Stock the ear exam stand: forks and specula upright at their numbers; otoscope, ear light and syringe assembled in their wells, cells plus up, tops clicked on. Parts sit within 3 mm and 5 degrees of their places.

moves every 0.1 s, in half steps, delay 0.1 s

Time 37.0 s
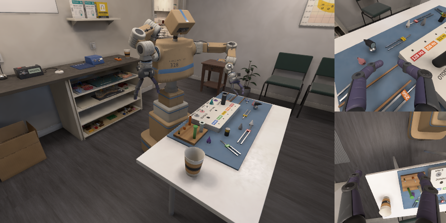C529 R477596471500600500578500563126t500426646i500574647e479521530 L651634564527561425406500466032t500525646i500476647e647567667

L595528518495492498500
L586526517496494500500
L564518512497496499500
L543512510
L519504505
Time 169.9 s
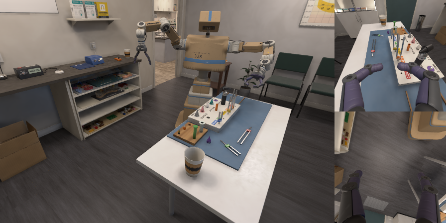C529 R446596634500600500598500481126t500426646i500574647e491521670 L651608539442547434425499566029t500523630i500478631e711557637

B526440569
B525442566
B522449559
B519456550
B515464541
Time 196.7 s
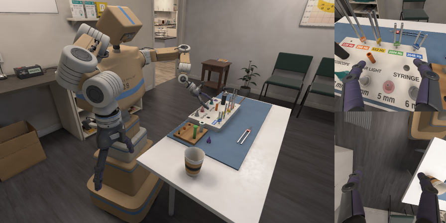C529 R468596343500600500541500591126t500426646i500574647e443521396 L574629511574558467460499408126t500571647i500428647e533561585

hold
L497496499t500495500i500506500
L497496497t500488500i500512500
L493496494500502500500t500489500i500512500
L492496491t500491499i500511499
L490494487500502500500t500493500i500511500
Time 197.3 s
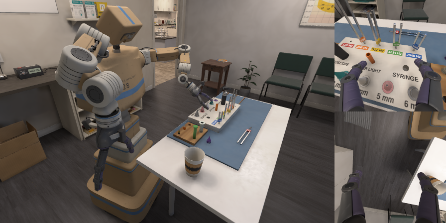C529 R468596343500600500541500591126t500426646i500574647e443521396 L573629510574558466459499409107t500563647i500439647e533561583

L488494483500502500500t500494500i500512500
L485494480500504500500t500494500i500512500
L483494477500504500500t500493500i500512500
L483494475500506500500t500493500i500512500
L481494471500506500500t500492500i500512500
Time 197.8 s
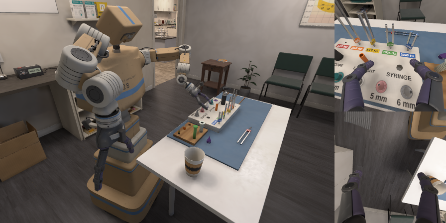C529 R468596343500600500541500591126t500426646i500574647e443521396 L570628504573558464456499410079t500552646i500457647e534561578

L480494469500506500500t500492500i500512500
L479494467500504500500t500492500i500511500
L480496469500506500500t500492500i500505500
L479496467500506500500t500489500i500504500
L478496470500506500500t500488500
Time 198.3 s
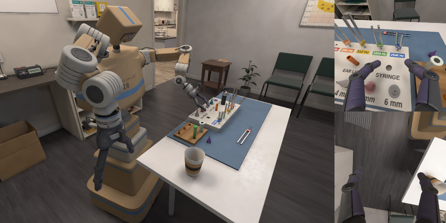C529 R468596342500600500541500591126t500426646i500574647e443521396 L566628496571558460452500413052t500539646i500471647e535560569

L478496468500506500500t500497499i500506499
L478498470499506498500t500489497i500520494
L480500469499506498500t500494499i500507499
L480500469500504500500t500485497i500514496
L478500470500504500500t500502501i500488503
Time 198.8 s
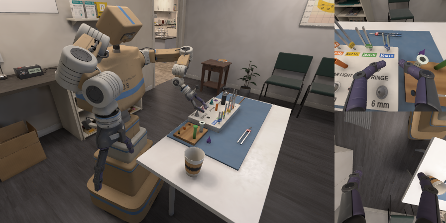C529 R468596342500600500541500591126t500426646i500574647e443521396 L561628487569558457447500415025t500525645i500484644e535561561

L478502468500506500500
L480502469500506500500t500507502e498500470
L480502469500506500500t500503501
L478502470500506500500
L479504472498506501500
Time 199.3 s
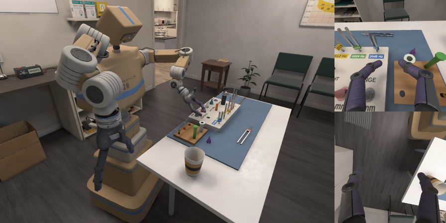C529 R468596342500600500541500591126t500426646i500574647e443521396 L556629478567558454443500418038t500528646i500473647e534562552

L482506473
L482506473500504500500
L483504477
L483502481500504500500
L487502484
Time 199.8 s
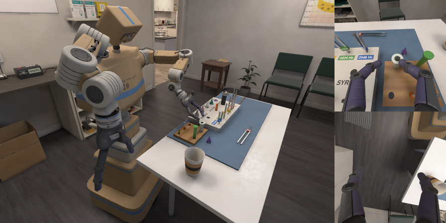C529 R468596342500600500541500591126t500426646i500574647e443521396 L552631471565558452440500420039t500528646i500473647e533564546

L491504489
L492504492
L493502494
L495498498
L496498500
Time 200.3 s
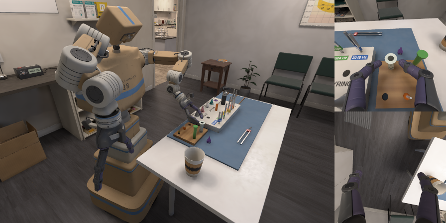C529 R468596342500600500541500591126t500426646i500574647e443521396 L550632468565558451440500420039t500528646i500473647e532565543

hold
hold
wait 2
L502506499499500498500
L507520497
L512534493
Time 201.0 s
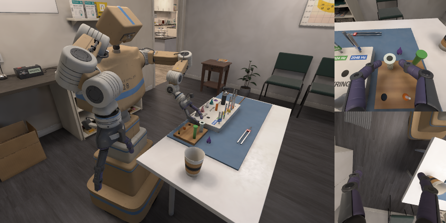C529 R467596342500600500541500591126t500426646i500574647e443521396 L550634467565558451439500420039t500528646i500473647e532566543

L515538489
L511530491
L508518494
hold
hold
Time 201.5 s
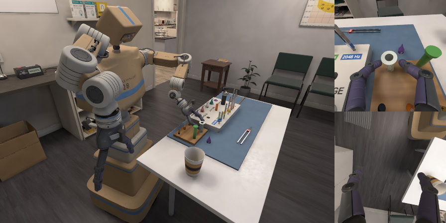C529 R468596342500600500541500591126t500426646i500574647e443521396 L554642464565558451440500420039t500528646i500473647e532570542

hold
Lt500495500i500505500
hold
Lt500495500i500505500
Lt500495500i500505500
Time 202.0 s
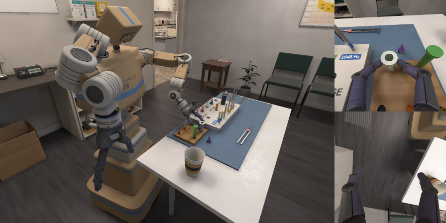C529 R468596342500600500541500591126t500426646i500574647e443521396 L554642464565558451439500420029t500523646i500477647e532570542

Lt500495500i500505500
Lt500495500i500505500
L499498503t500495500i500505500
Lt500495500i500502500
Lt500492497i500513495
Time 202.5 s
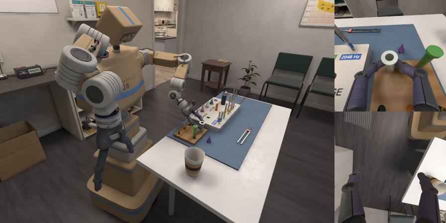C529 R468596342500600500541500591126t500426646i500574647e443521396 L554642464565558451439500420019t500517647i500481647e532570542

Lt500483492i500527487
Lt500476487i500537479
hold
Lt500482491i500529486
Lt500488495i500520492
Lt500490496i500518493
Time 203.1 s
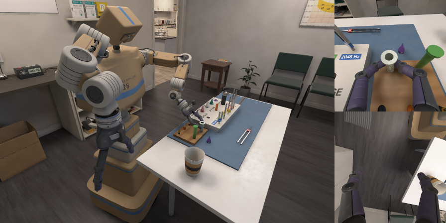C529 R468596342500600500541500591126t500426646i500574647e443521396 L554642464565558451439500420016t500515646i500483646e532570542

L499494503
L499486503
L499474503
L501456508
L506444519
L518446542
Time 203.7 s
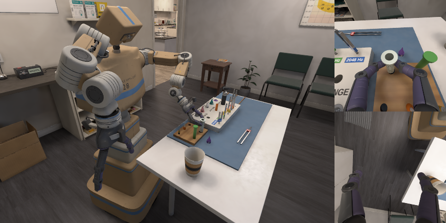C529 R468596342500600500541500591126t500426646i500574647e443521396 L555635466565558450439500421016t500516646i500483646e532565545

L532458565
L543476584
L548488595
L548498597
L543506588497500499500
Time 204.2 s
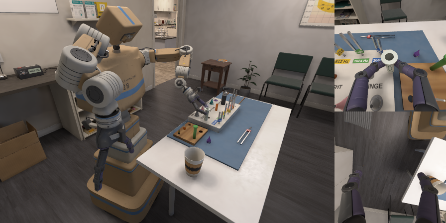C529 R468596343500600500541500591126t500426646i500574647e443521396 L566629487565558451440500420016t500516646i500483646e535560570

L533508566
L522508547e491504550
L510502522e496502521
Le498502505
hold
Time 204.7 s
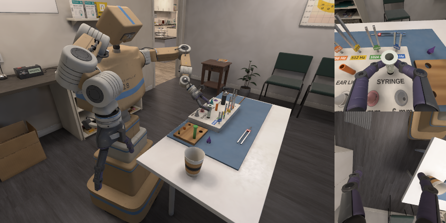C529 R468596343500600500541500591126t500426646i500574647e443521395 L571631497565557450440499420016t500516646i500483646e533562583

hold
hold
hold
hold
L498498501
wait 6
L498498501
L499502503500502500500
L499506503
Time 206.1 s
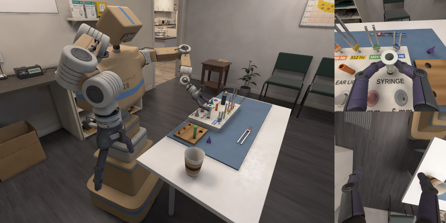C529 R468596342500600500541500591126t500426646i500574647e443521396 L571631497565557450439500421016t500516646i500483646e533562583

L499508503
L498508501
L498508501
L499510503
L497510503
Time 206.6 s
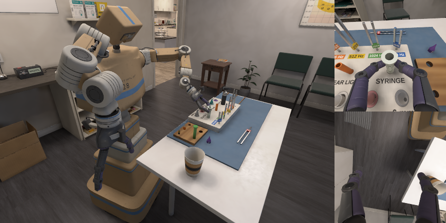C529 R468596343500600500541500591126t500426646i500574647e443521396 L571634497565557450439500421016t500516646i500483646e533564583

L498510501
L498510501
L498508501
L499508503
L498508501
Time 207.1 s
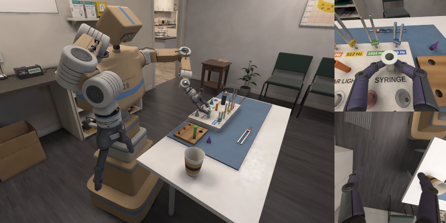C529 R468596343500600500541500591126t500426646i500574647e443521396 L571637497565557450439500421016t500516646i500483646e534566583

L498510501
L498508501
L499508503
hold
L498500501
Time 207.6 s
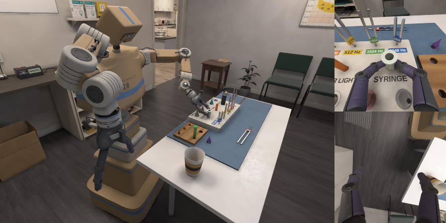C529 R468596343500600500541500591126t500426646i500574647e443521396 L571640497565557450439500421016t500516646i500483646e534568583

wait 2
Lt500492497i500513495
Lt500497499i500505499
Lt500501500i500499500
Lt500503500i500497500
Lt500505500i500496500
hold
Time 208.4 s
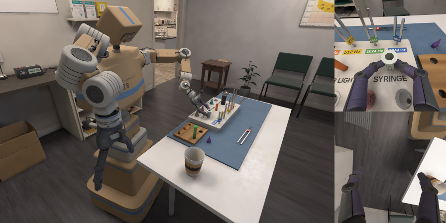C529 R468596343500600500541500591126t500426646i500574647e443521395 L571640497565557450439500421023t500519646i500480647e534568582

Lt500503500
Lt500502500
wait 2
L492492508
L486484513
L472472521
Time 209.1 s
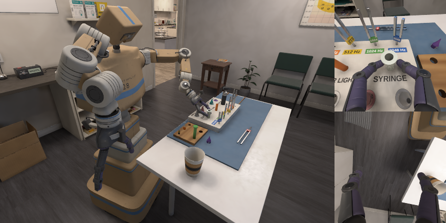C529 R468596342500600500541500591126t500426646i500574647e443521396 L570639498565557450439500421028t500523646i500478647e533567584

L456462525502502499500t500501500i500499500
L440460524502506499500
L430462510500508500500t500501500i500499500e494472507
L431470482500510500500
L438476453500512500500
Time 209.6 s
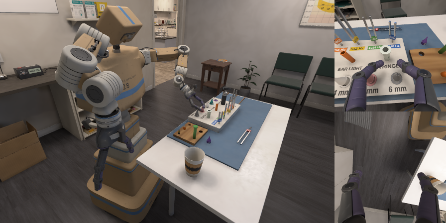C529 R467596343500600500541500591126t500426646i500574647e443521395 L557631502563557447436500424030t500524646i500477647e532561586

L450480426500512500500
L461482410500512500500
L471486402502512499500e501476386
Re498504496 L478490403501512502500e496484404
L479492400501514502500
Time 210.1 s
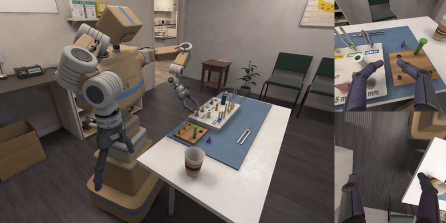C529 R468596342500600500541500591126t500426646i500574647e443521396 L546627480557557441427501431030t500524646i500477647e534554560

L478498405500512500500
L477494407499510498500
L477500421500508500500
L480502443500506500500
L484502463498504501500
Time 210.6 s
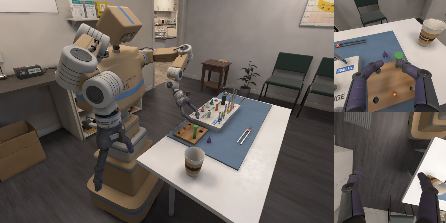C529 R468596342500600500541500591126t500426646i500574647e443521396 L541627456551558436422501438030t500524646i500477647e531557542

L491500484
hold
hold
hold
hold
hold
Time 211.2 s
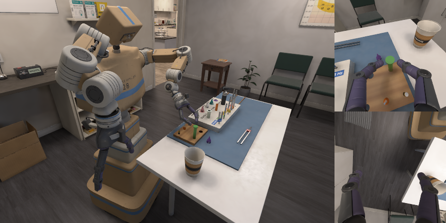C529 R468596342500600500541500591126t500426646i500574647e443521396 L539628452550558435421500439030t500524646i500477647e530558540

hold
L500496504
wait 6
L501504497
L504514494
L509524490
